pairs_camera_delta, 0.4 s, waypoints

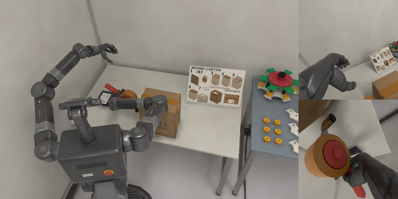R -221 -49 1744, 3 -76 65, -18 64 75, 16, tips 17 32 124, 21 65 126, 4 61 125, -13 57 121, -27 58 108. L -224 -266 1492, 58 49 65, -33 87 -36, 58, tips 15 -11 125, 21 -83 125, 4 -83 125, -12 -84 121, -26 -82 111. Base. Camera 2228, -7 -68 -73

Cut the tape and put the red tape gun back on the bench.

R: position x=-18 y=+7 z=+16 rotation rx=-6.5 ry=+12.9 rz=-11.7 grip=-15 thumb thumb_x=-9 thumb_y=+25 thumb_z=-10 index index_x=-1 index_y=-23 index_z=-8 middle middle_x=+1 middle_y=-9 middle_z=-4 ring ring_x=+0 ring_y=-3 ring_z=-1 little little_x=+0 little_y=+0 little_z=+0 | L: position x=+0 y=+0 z=+0 grip=-1 thumb thumb_x=+1 thumb_y=+0 thumb_z=-1 index index_x=+0 index_y=+1 index_z=+0 middle middle_x=+0 middle_y=+0 middle_z=+0 ring ring_x=+0 ring_y=+0 ring_z=+0 little little_x=-1 little_y=-4 little_z=-2 | base forward=+0 left=+0 turn_left=+0.0
